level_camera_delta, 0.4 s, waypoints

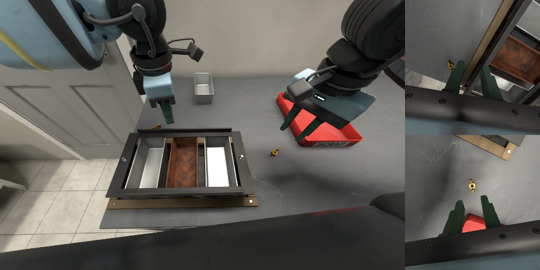R 215 250 200, 0 100 0, -59 0 81, 30. L -88 249 255, 0 100 1, 25 1 -97, 30. Base. Head -6 53. Camera 362, 0 80 60, 100 0 0

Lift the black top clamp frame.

R500500500 L541523479500527500500 B500500500 E501500
